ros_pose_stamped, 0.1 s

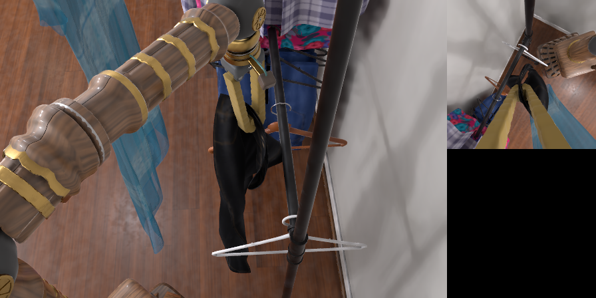R 547 46 1242, 7 -5 -100, -98 19 -8, 3. Camera 50 -354 2142, 38 37 -85, 65 -76 -5
pose: {position: {x: 0.5472, y: 0.0459, z: 1.2419}, orientation: {x: -0.635, y: 0.771, z: -0.041, w: 0.011}}
gripper: {position: 0.0028}

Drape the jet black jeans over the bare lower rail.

pose: {position: {x: 0.5788, y: 0.0114, z: 1.2689}, orientation: {x: -0.605, y: 0.795, z: -0.050, w: 0.006}}
gripper: {position: 0.0000}
